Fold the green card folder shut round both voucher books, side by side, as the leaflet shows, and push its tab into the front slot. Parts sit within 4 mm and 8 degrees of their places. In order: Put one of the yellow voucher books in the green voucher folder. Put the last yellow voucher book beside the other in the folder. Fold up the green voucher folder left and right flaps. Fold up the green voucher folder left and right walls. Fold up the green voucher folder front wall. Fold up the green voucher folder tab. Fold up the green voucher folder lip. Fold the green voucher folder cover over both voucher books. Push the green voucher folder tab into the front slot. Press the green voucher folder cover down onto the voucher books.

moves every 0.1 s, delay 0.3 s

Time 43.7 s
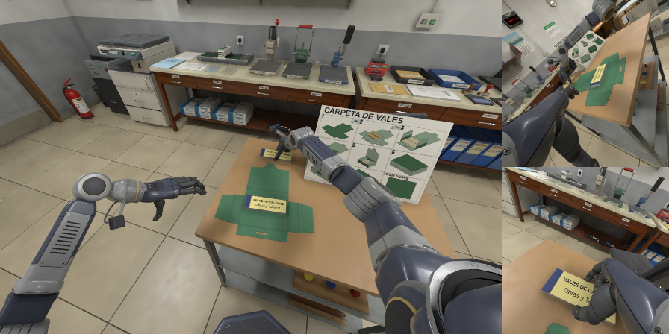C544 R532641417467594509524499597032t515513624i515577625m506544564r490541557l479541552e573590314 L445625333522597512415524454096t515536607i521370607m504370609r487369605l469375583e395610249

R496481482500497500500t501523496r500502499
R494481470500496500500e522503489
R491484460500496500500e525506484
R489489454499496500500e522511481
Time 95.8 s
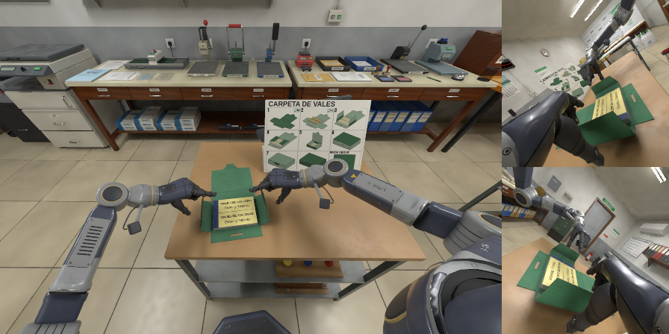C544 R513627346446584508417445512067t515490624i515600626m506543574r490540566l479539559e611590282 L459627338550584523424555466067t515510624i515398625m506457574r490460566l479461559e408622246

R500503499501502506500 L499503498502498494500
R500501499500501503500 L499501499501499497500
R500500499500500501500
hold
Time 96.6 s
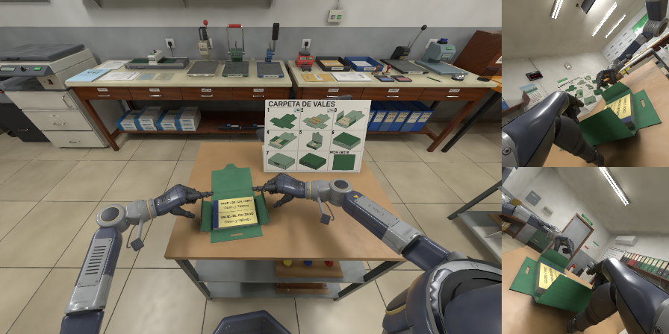C544 R514629346431571514431429515067t515490624i515600626m506543574r490540566l479539559e608602274 L458629338562571533438571466067t515510624i515398625m506457574r490460566l479461559e416627241

R484501497501500501500 L515502501
R484498497501502501500 L515499502501498499500
R486495498500504501500 L514495501501497499500
R488492498501505502500 L512492501501495498500
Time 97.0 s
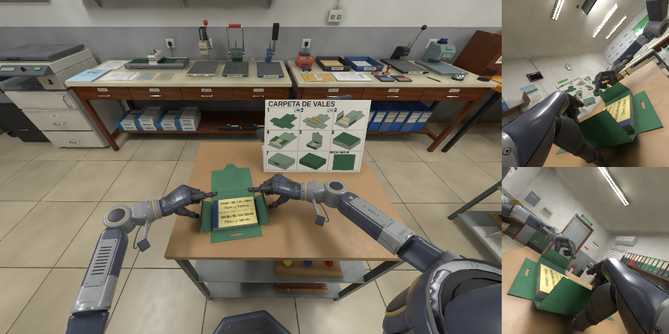C544 R507630345430570515432428514067t515490623i515600626m506543574r490540566l479539559e606604275 L464630339563570534439572467068t515510624i515398625m506457574r490460566l479461559e418628241

R489491498501506503500 L511491501501493497500t501498501e510504493
R488492497501507503500t501502501 L512492501502493497500
R487494497501506503500t501503501 L513494501502494498500
R488497498500504502500t502505501 L512496501501496499500t502495502
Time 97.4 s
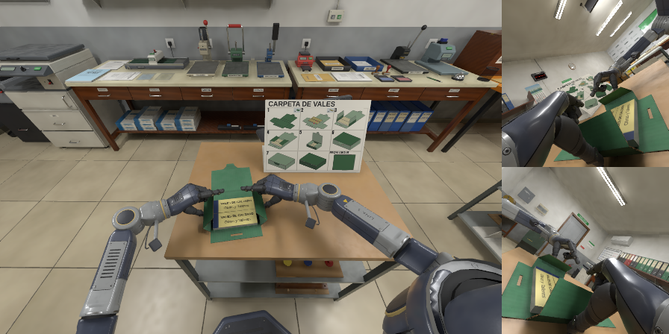C544 R503627345429568520435426519069t514488623i515600626m506543574r490540566l479539559e605606274 L469627340562567540443574463070t514512623i515398625m506457574r490460566l479461559e423630239

R491499498500502501500t502505502 L509498501t502494502
R495500498t502505502 Lt502494502
Rt502505501 L501500499t502495502
R499499499t502505501
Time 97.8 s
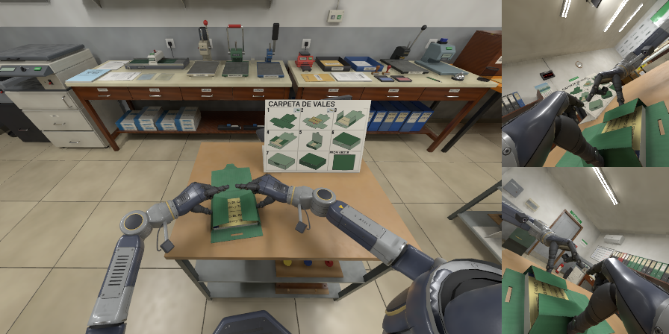C544 R498626345429566525438425522068t514489623i515600626m506543574r490540566l479539559e603608273 L474626341561566544447575461068t514511623i515398625m506457574r490460566l479461559e427631237

hold
L500500499
R503499500t502503502 L498500498t503496501
R507499500 L494499498
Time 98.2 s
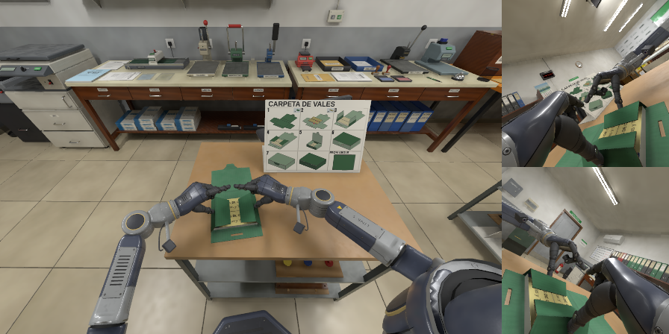C544 R498626345429566525438425522066t515491623i515600626m506543574r490540566l479539559e603608273 L474626341561566544447575461067t514509624i515398625m506457574r490460566l479461559e427631237

R513498501e503500494 L488498497
R517498501500500499500e505497493 L482497497499499501500t502499501
R521496500499501497500t501499500e511490494 L479496499499500502500t501501500
R522493498498503496500t500498499 L478495503499502502500t500502499
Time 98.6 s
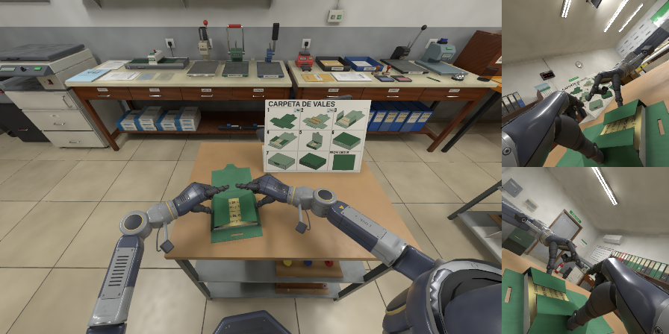C544 R502625345429566525438425522063t516494625i515600626m506543574r490540566l479539559e604608271 L470626341561566544447575461063t517506625i515398625m506457574r490460566l479461559e427631237

R517489494497507494500t499497499 L480493510498504502500t498503499
R512486490497510493500 L484490517498505503500t498503499
R509484487497511493500 L489489521498506503500
R507484486497511493500t499499500 L492489522499507502500
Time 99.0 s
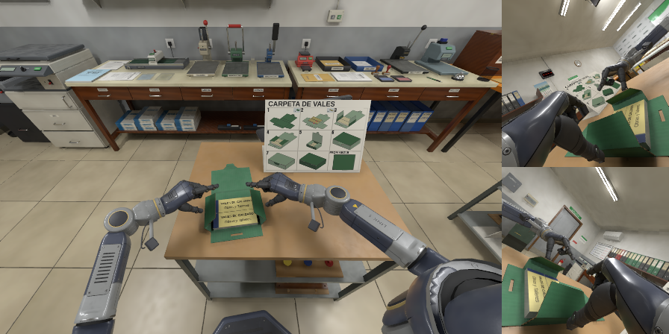C544 R510623345435571527435429528065t516492624i515600625m506543574r490540566l479539559e611601268 L462624343560569541443573461065t517507624i515398625m506457574r490460566l479461559e418628241

R504488488497509495500 L494491518500505501500
R502492492498506497500 L496494511500503501500
R501496495 L498497504
hold
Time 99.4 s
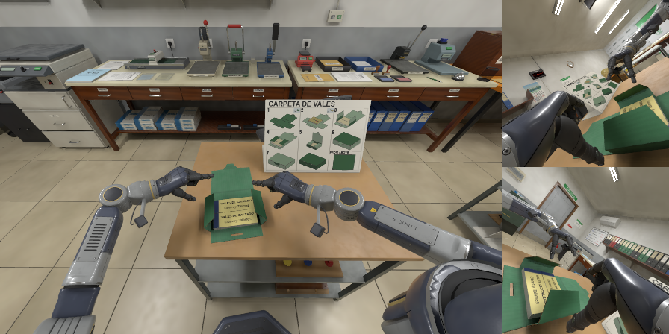C544 R513617340447578533434437542067t515490624i515600625m506543574r490540566l479539559e621581268 L458619352561572534437570465067t515509624i515398625m506457574r490460566l479461559e408620254

R500499499
hold
hold
hold
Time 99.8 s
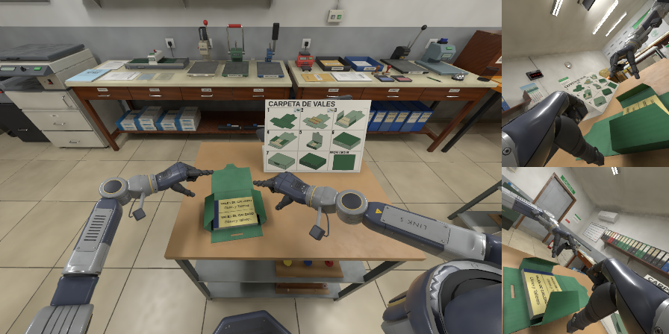C544 R514616339448579534434438544067t515491624i515600625m506543574r490540566l479539559e621577269 L457619353561572533437569466067t515509624i515398625m506457574r490460566l479461559e407619256

Rt500499500i500504499
Rt500498499i500505498
Rt500498499
hold
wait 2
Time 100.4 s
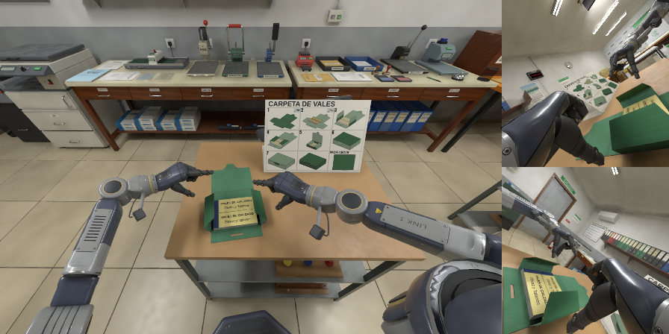C544 R514616339448579534434438543070t515489623i515604624m506543574r490540566l479539559e621577269 L457619353561572533437569466067t515509624i515398625m506457574r490460566l479461559e407619256

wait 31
R499500496500502499500t500507502i500493502 L500499501t500495500i500503500e496496503
R497501493499503499500t500515502i500483499 L501499503500501500500t500486500i500511500
R495502489498505498500i500483496 L501499506t500487500i500510500
R494503486497506497500t500509500i500487489 L502499508499501501500t500487500i500507499
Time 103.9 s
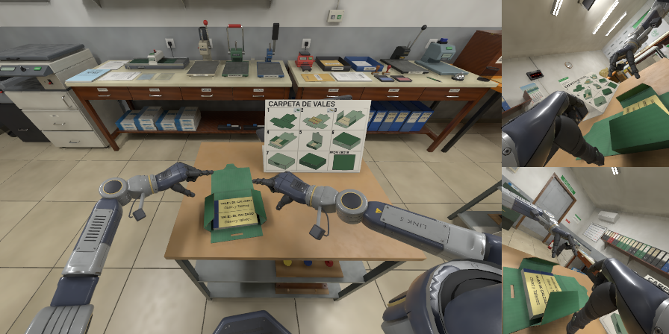C544 R514616339449579534435438544071t515488623i515605624m506543574r490540566l479539559e622576270 L457619353561572533437570466067t515509624i515399625m506457574r490460566l479461559e406618256

R493503484497507497500i501488485 L502498510499502501500t500486500i500509499
R492503483497508496500i501489488 L501498511500502501500t500486500i500511500
R492503483497508496500t500499497i501490494e485472533 L501498510t500488500i500512500
R493503483497508496500t500505493i501491499 L502498510500501501500t500491500i500512500
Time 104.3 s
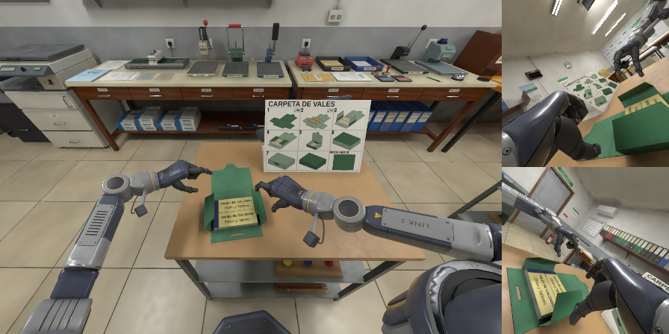C544 R512617334454582535436442551044t515504627i515583617m506543574r490540566l479539559e621565277 L458619356561573531435569466044t516493624i515411626m506457574r490460566l479461559e405615261

R493503483497508496500t501511484i502488500 L502499511500502501500t500492500i500512500
R492504483497508496500t500511484i501488500 L502499511500502501500t500492500i500511500
R490506484496509496500t500509489i500495500 L506500510t500493498i501510498m500500499r500500499
R488508484495510496500t501509496i501495500 L510503510500501501500t499500500i500503500m500500501r500500501
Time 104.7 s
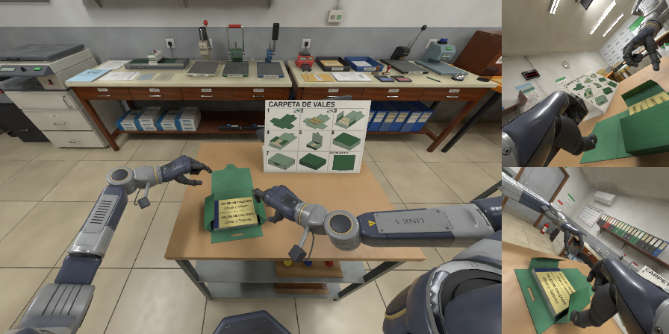C544 R509619326463586536440449562033t516508621i517569608m506543574r490540566l479539559e614557290 L459619361561574530434568468021t515478624i515427626m506457574r490460566l479461559e405612267

R484512486494511495500t502512499e462525539 L517509510t500496499i500506499m500499500r499500500
R480516488492512495500t501510500i500497500e451532539 L524513510t501483495i502518494m500500498r500500498l500499498
R478519489491514494500t501511500 L528516510500500501500t500499500i500502499m500499500r500500499l500499500
R478520489491514494500t500505499i500498499 L529516509t500505502i499492502m500500501r500500501l500500501e513499512
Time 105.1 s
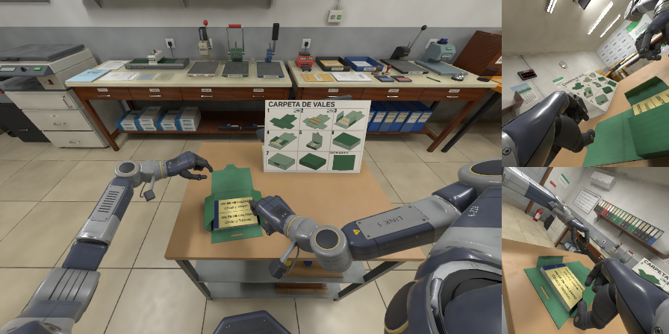C544 R504623320473590534447457573015t517522607i518560608m506543574r490540566l479539559e601564305 L462620367561574528432567469011t515472624i516436625m506457574r490460566l479461559e408610272

R479521491491513495500t501505496i502491495m500500498r500500498l500500499 L527517508t499509503
R481521493492511495500t500502500i500500499m500500501r500500501l500500501 L523517506500500500500r500500501
R486521496493509496500t500502501i500502501r500500501l500500501 L518517503
R490520500494507497500t500505498i500498499m500500499r500500499l500500499e482514500 L513516502
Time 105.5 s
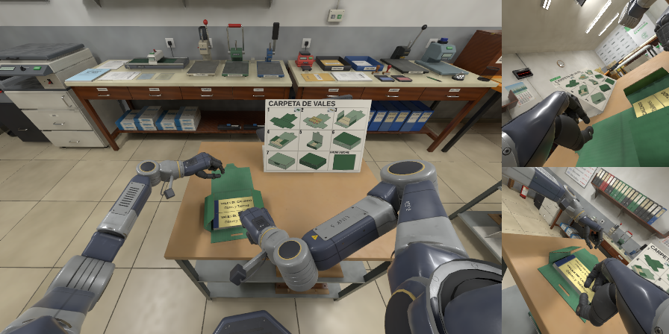C544 R494633314489597523462474589000t518534605i519555606m507543573r490540565l479539559e579581316 L476628372560575527431566469008t515470624i516437625m506456574r490460566l479461560e414610277

R493515501495504499500t500501500i500502501m499500500r501500500l501500500e489507499 L509512501
R495509501497502500500r500500501 L506507499
R498504500499501500500i499504502m500500501r500500501l500500501 L503503499
L500500499500500501500
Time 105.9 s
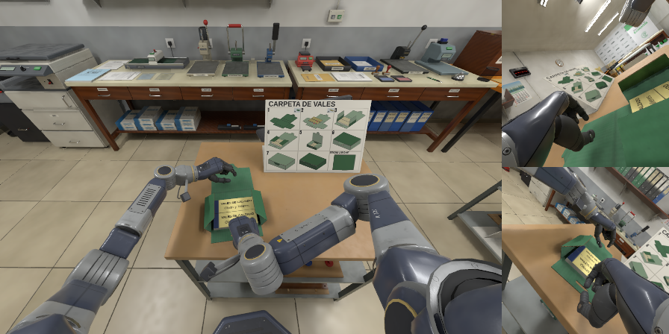C544 R490641313496599515471484594000t518538605i519554606m507543573r490540565l478539559e569589316 L482635373560575527432566469010t515471624i515436625m506456574r490460566l479461560e418612279

hold
hold
hold
hold
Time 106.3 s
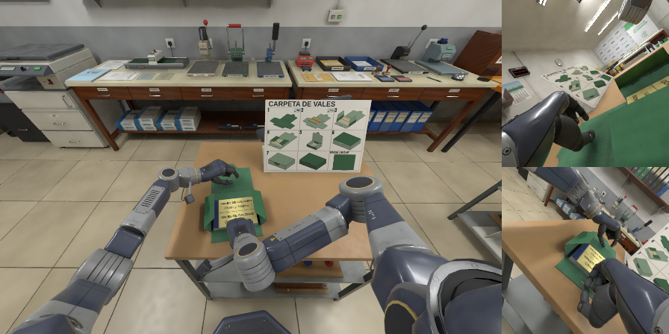C544 R489643313496599513472486595000t518536606i518558608m506543574r490540566l478539560e569590316 L483636373560576527431566469010t515471624i515436625m506456574r490460566l479461560e419612279

L501498499
hold
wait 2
R501501500 L500501500
R501503501 L501504500
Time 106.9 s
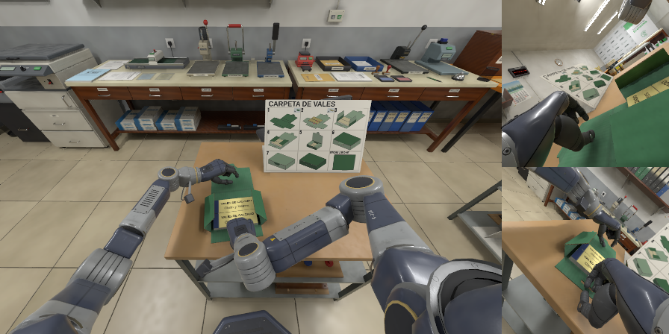C544 R489643313496599513472486595000t518536606i518558608m506543574r490540566l478539560e569589316 L483636373560576527431565469010t515471624i515436625m506456574r490460566l479461560e419612279

R501504502 L502506500
R502504503 L501507499
R501503503 L501507499
R500502503 L501508499
R500501504 Lt500505501
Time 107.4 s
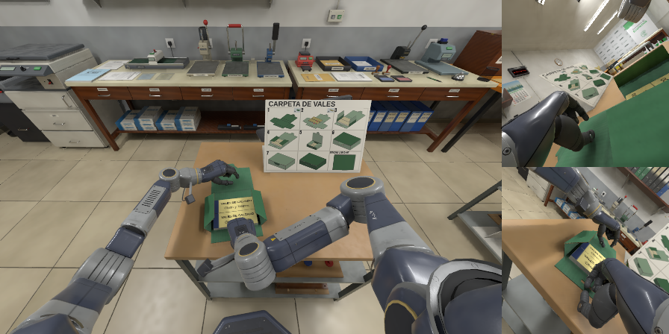C544 R489644314496599513472486595000t518536606i518558608m506543574r490540566l478539560e570590315 L483638374560575527431566469009t515470624i515436625m506456574r490460566l479461560e420612280

R500500504 L502505499t500508502
R500499503 Lt499510502
R500499503 Lt499511503
R500500503t500502500 Lt499512503
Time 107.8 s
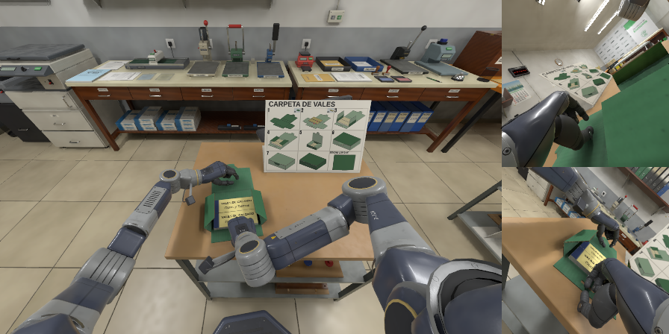C544 R489645316496599513472486595000t518535606i518558608m506543574r490540566l478539560e571589316 L483639374560575527431566469003t516464622i515436625m506456574r490460566l479461560e420612280

Lt499513503
Rt500503499 L502505499t500514503
Rt500504499 Lt500515503
Rt500505498 Lt500516503
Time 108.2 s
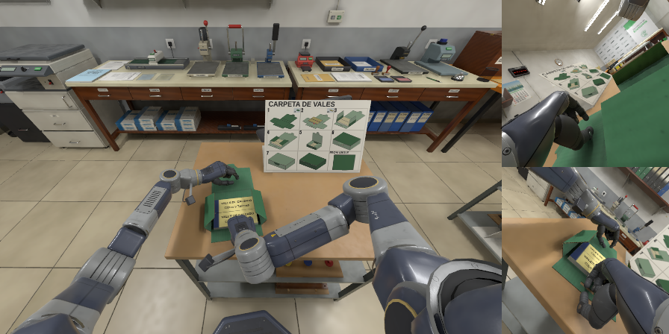C544 R489645317496599513472486595002t518534607i518558608m506543574r490540566l478539560e571589316 L483638374560575527431566469005t515466623i515436625m506456574r490460566l479461560e420612281

L502506499t500517503
Rt499506498 L502507499t500518503
R500500503500501500500 L502508499t500519503
L501509498t499520503
R500499504t500507498 Lt499521503
R500497504t500507497
R500495504t500508497 Lt500523503
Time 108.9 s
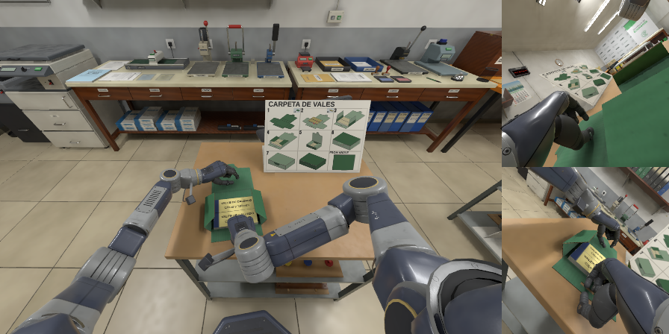C544 R489645317496599513472486595002t517534607i518558608m506543574r490540566l478539560e571589316 L483638375560575528431566469005t515466623i515436625m506456574r490460566l479461560e420612281

R500494504t500509496 Lt500524503
R500492505
R500491507t501510495 Lt500525502
R500490509t501510494e500491503 L501510499t500526502
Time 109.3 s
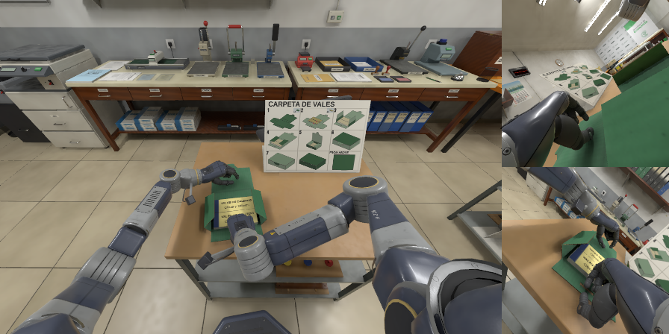C544 R489643318496599513472487595003t517533608i518558608m506543574r490540566l478539560e571589316 L483638375560575528432566469006t515467624i515436625m506456574r490460566l479461560e420612281

R499491510t501511494 L501510498t502527502
R499492512502500500500t500511493 Lt502527503
R499493514504501500500t500513493 Lt503527503
R499494514506501501500t500514492 Lt505528503
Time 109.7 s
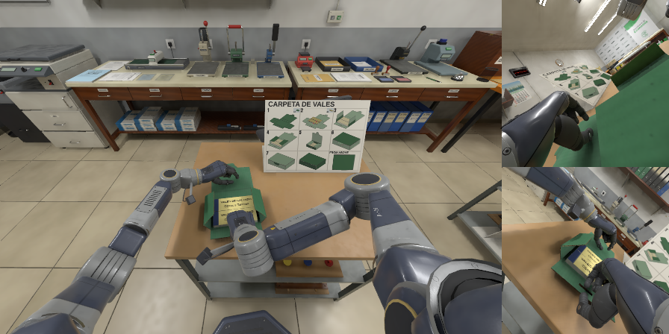C544 R488639320496599513472487595004t518532608i518558608m506543574r490540566l478539560e571587318 L483638375560575528432566470007t512468623i515436625m506456574r490460566l479461560e420612281

R498497508507500502500t500499501 Lt505529502
R499498507509500503500t500493504 Lt505529502
R500500506511500504500t500492504 Lt505530502
R500502505511500503500
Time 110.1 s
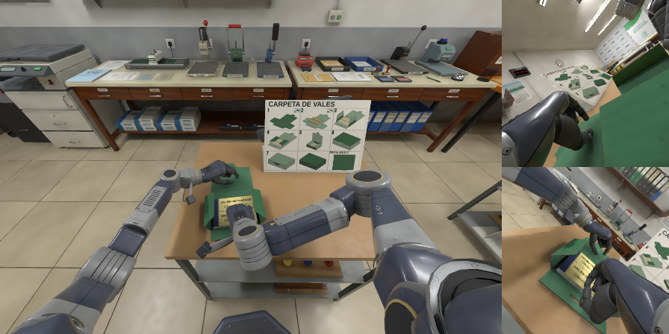C544 R488637325494597522473477594000t518543603i518558608m506543574r490540566l478539560e571585317 L483638375560575528432566470007t513468623i515436625m506456574r490460566l479461560e420612281

R499502503508500502500t500498501 Lt506531502
R499501501504500501500
Lt507532502
L501511496
